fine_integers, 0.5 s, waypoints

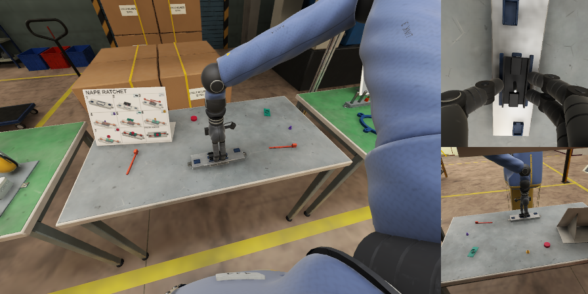R 645 -120 49, -3 0 -100, -100 -1 3, 35, tips 0 -29 177, 15 29 178, -15 29 178. Base. Camera 136 -22 620, 68 -15 -72, -22 -98 0
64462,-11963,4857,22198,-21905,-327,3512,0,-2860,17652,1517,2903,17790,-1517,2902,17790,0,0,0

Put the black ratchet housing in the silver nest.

64436,-11998,4825,22007,-22035,-409,2098,0,-2512,17551,1517,2595,17734,-1517,2593,17733,-13,38,-4
